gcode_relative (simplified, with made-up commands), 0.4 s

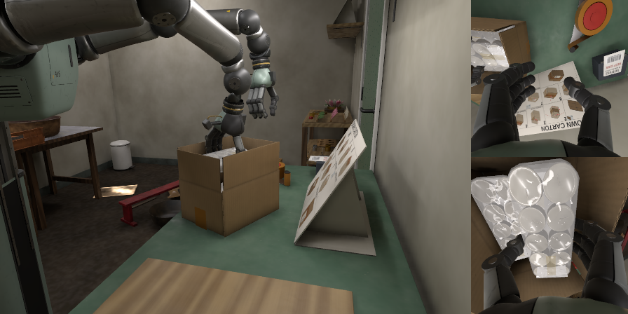R 561 -32 182, -16 22 -96, -54 80 27, 73, tips 0 -48 145, 23 43 147, 0 43 147, -23 43 147. L 732 101 294, 8 -10 -99, 83 56 1, 48, tips 0 34 145, 23 -32 147, 0 -32 147, -23 -32 146. Base. Camera 429 -936 427, 17 95 -26, 98 -19 -3

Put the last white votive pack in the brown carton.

T1 G91 G1 X-5.4 Y7.7 Z-46.4 A0.9 B0.6 C-0.1 S58.1
T2 G91 G1 X-0.3 Y0.6 Z0.1 A0.0 B0.0 C0.0 S48.1
